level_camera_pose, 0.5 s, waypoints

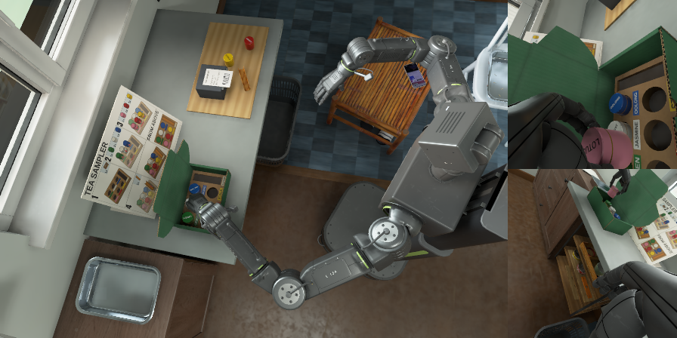R 175 1150 637, 0 100 0, -87 0 -50, 81, tips 13 -10 103, 18 89 104, 3 90 105, -11 90 102, -24 88 86. L -308 1144 218, -31 94 -15, 53 4 -85, 35, tips 13 -15 104, 20 -63 105, 5 -63 105, -8 -36 47, -18 -35 43. Base. Camera 2095, -10 95 30, 99 10 0
R544788409500600500413500450081t500500500i500500500m500500500r500500500l500500500 L423786305469594485553504415035t500500500i500500500m500500500r500500500l500500500 B500500500

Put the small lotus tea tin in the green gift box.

L422795299471594482554500416020t501482496i499510498m501509497
